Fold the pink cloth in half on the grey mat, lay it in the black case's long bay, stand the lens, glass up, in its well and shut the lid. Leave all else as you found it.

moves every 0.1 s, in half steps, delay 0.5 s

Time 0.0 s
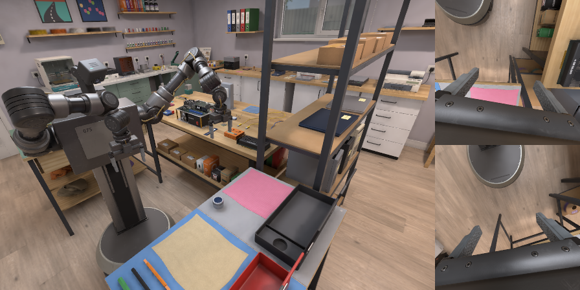C530 R396637446500600500580500560110e358550399 L499633507500600500580500560110e468543559

hold
R500498500 L500498500
R500492500e500492500 L500492500e500492500
R500484500e500484500 L500484500e500484500
R500476500e500474500 L500474500e500474500
R498468499e500468500 L497468501e500468500
R498460499e500462500 L498460499e500460500
R499454502e500456500 L500454500e500456500
R499448502e497450501 L500446500e497452501
R500446500e496450502 L500446500e496450500
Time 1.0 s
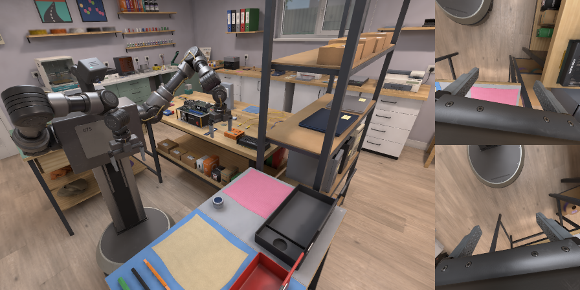C530 R396636446500600500580500560110e358549400 L499632507500600500580500560110e468541559

R500452500e497454501 L500452500e498454499
R498458499e500458500 L498458499e500458500
R500458500e500458500 L498458499e500458500
R500456500e500456500 L500456500e500456500
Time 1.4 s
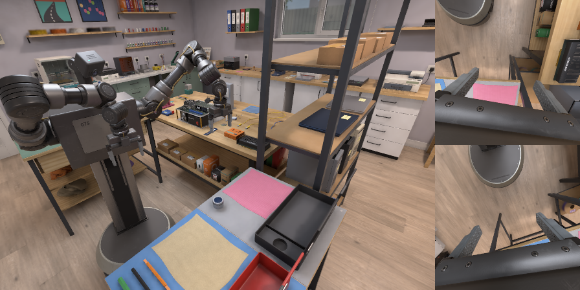C530 R396627446500600500580500560110e357541399 L499623507500600500580500560110e468534559

R500454500e500454500 L500454500e500454500
R498456499e501456498 L499456502e502456501
R498456499e500456500 L500456500e500456500
R500458500e500458500 L500456500e500458500
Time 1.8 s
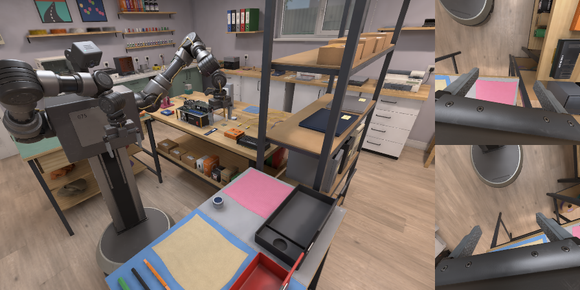C530 R396617446500600500580500560110e357532400 L499613507500600500580500560110e467524559

R500458500e500458500 L500458500e500458500
R500458500e501458498 L498458499e500458500
R500456500e500456500 L498456499e500456500
R500456500e500456500 L498454499e500456500
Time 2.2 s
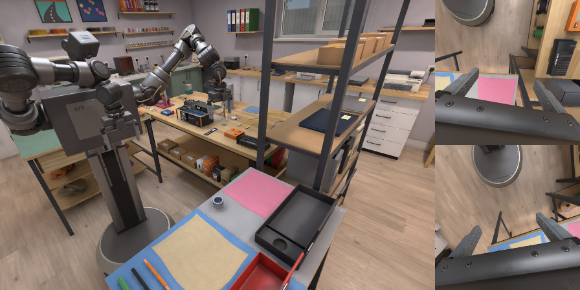C530 R396608446500600500580500560110e357522400 L499604507500600500580500560110e467515559

R498456499e500456500 L500456500e500456500
R497458501e501458498 L500458500e502458501
R500456500e500456500 L500456500e500456500
R500456500e500456500 L500456500e500456500
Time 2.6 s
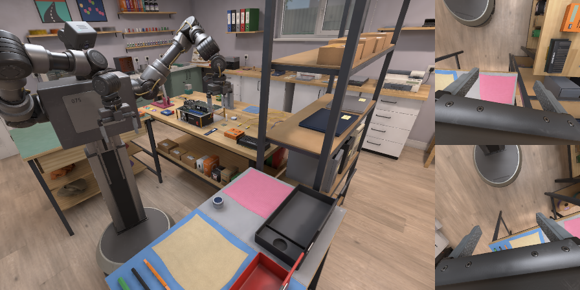C530 R396601446500600500580500560110e357514400 L499597507500600500580500560110e467507559

R500456500e500456500 L500456500e500456500
R500454500e500454500 L500454500e500454500
R500454500e500454500 L497454501e500454500
R498456499e500454500 L497454501e500454500
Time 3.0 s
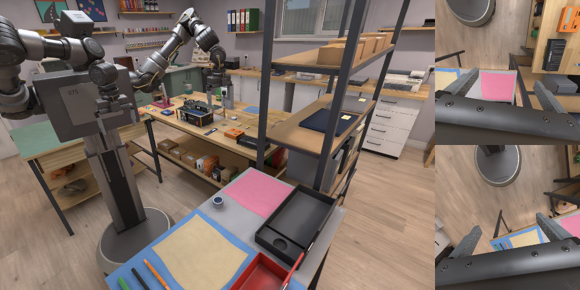C530 R396591446500600500580500560110e357505400 L499586507500600500580500560110e467498559

R497456501e500456500 L500456500e500456500
R500458500e500458500 L500458500e500458500
R500456500e500458500 L500458500e500458500
R500458500e500458500 L500456500e500456500
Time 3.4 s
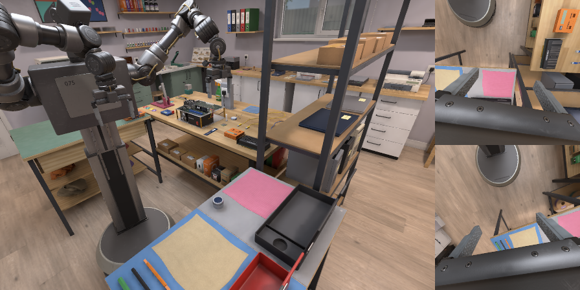C530 R396582446500600500580500560110e357496400 L499577507500600500580500560110e467489559

R500456500e500456500 L500456500e500456500
R500458500e500456500 L498456499e500456500
R498456499e500456500 L498456499e500456500
R497460501e501460498 L500460500e502458501
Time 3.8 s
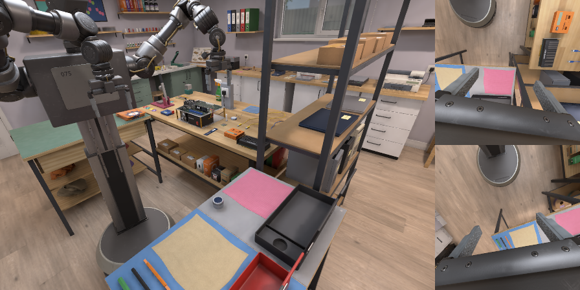C530 R396573446500600500580500560110e357487400 L499568507500600500580500560110e467480559

R499464502e504462498 L500464500e504462500
R500472500e506468499 L500472500e506468501
R500482500e503478499 L500482500e504478500
R500490500 L500492500
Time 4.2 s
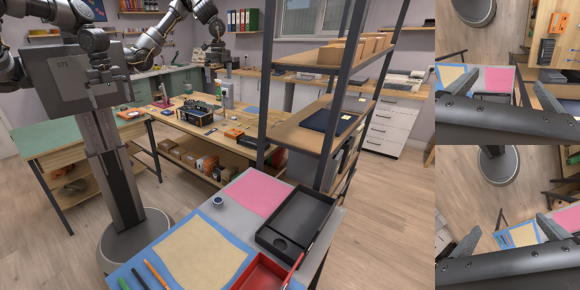C530 R396564446500600500580500560110e357478400 L499560507500600500580500560110e467471559

hold
hold
hold
hold
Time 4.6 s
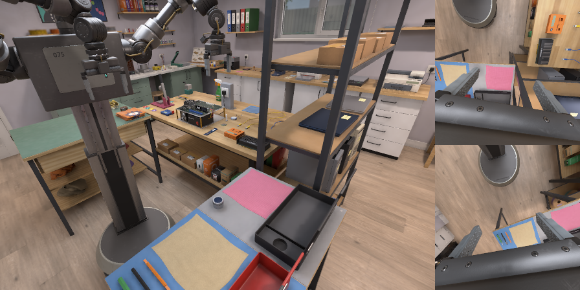C530 R396557446500600500580500560110e358470400 L499552507500600500580500560110e468463559

R500502500503502499460 L498502499500500500460
R504514500510514499460 L500520493497502498460
R509530501517530499460 L501546484491504495460
R512550503529548499500 L500576474485506493460
R517564506539562501500 L498598466479508492460
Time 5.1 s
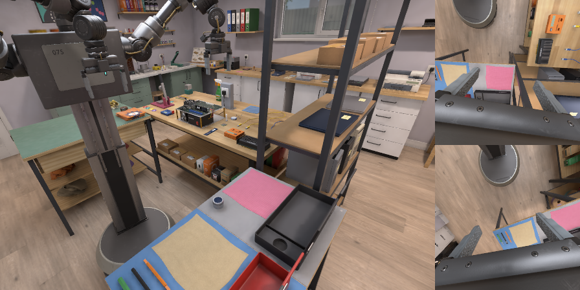C530 R396556446500600500580500560110e358469400 L499552507500600500580500560110e468462559

R518574509545572504500 L489610456474508493460
R518576509544576506460 L480610448468508495467
R515576514542576507460 L469604443464508494500
R515574518542574507460 L461600441460508496500
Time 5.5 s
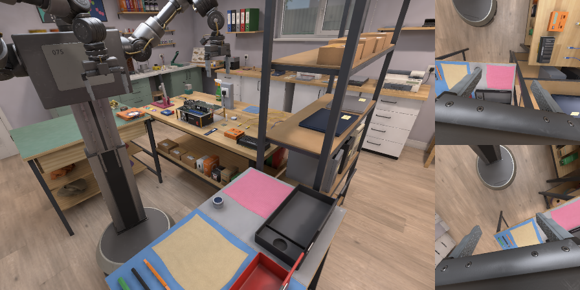C530 R396558447501600506586496551110e358473395 L499556505502600497581500559092e470465560

R514574520543576510472 L456598438455506496500
R516574517542578512500 L454594437455504496500e512656545
R517574515542580512500 L455590440456498494500e497666547
R518568513539578512500 L459584449460492492500e472684549
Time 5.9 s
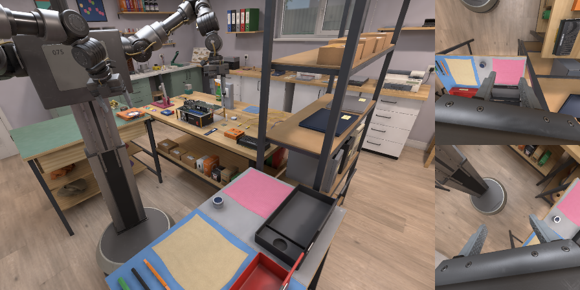C530 R400573448507594532600491504078e355496379 L497577497506598480584506554039e480482565

R514568508538580514500 L457584455466484491500e450704547
R512570507537582516500 L458584465472478492500e428700538
R508572502536584518500 L458582472480474495500e415682523
R507572497535586519500 L455582482488470497500
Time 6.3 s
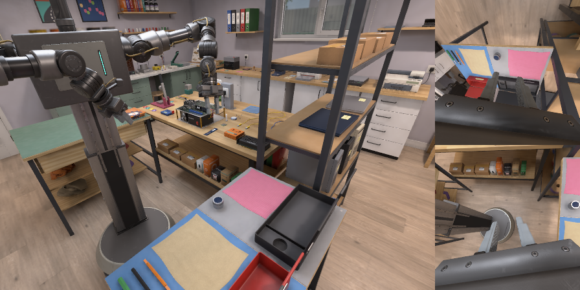C530 R403588452523583551587505451035e348523369 L489597485507588453587518547035e485511574

R500574493536586522500e458598526 L451580484496466502500
R496572491536584522500 L449572487502466508500
R492572490536586522500 L446566488504466512500
R488570493534586521500 L442558488507466516500
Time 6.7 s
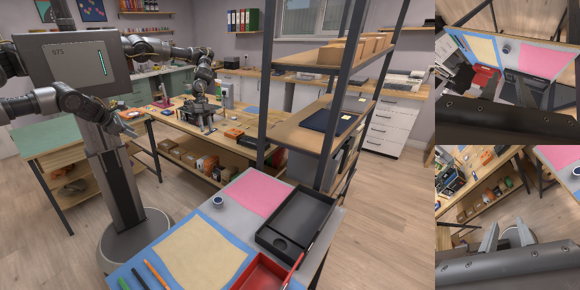C530 R407603454545572552547531417035e339548367 L481614475517574435583525550035e476549583

R484570495534586521500 L437552487509464520500
R484566495534586521500 L438544486508464521500
R482562496534586521500e473572563 L441540482509464524500
R480556497535586519500e474568566 L444534484510464525500
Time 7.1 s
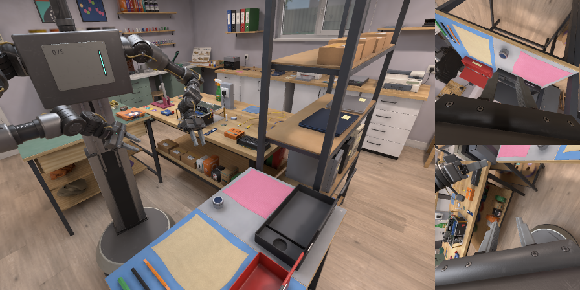C530 R407617453561569538488555418035e330569372 L472630472531572437570528566035e457580582

R479554499534586516500e470570575 L447530484510464525500e434552443
R479550499532588517500e468572583 L446530485510466525500e428548442
R477544500532588517500e467566592 L445528487512466526500
R474542500532588517500e469558596 L442528490514466527500
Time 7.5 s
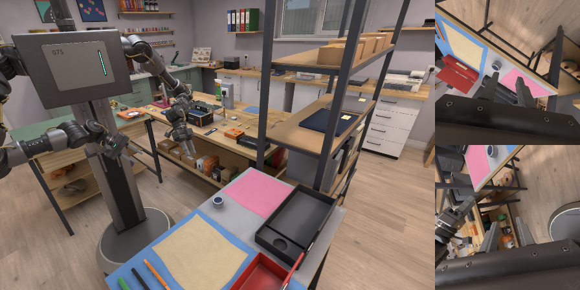C530 R404632451566573516438565456035e321587383 L460641469535579449548532582035e439598574

R466542498531588522500e470552599 L437530492515468528500
R462540498530586523500e474542599 L435530491517470527500
R454542502528582527500 L433530491517474529500
R450540505525574527500 L433528494517478529500
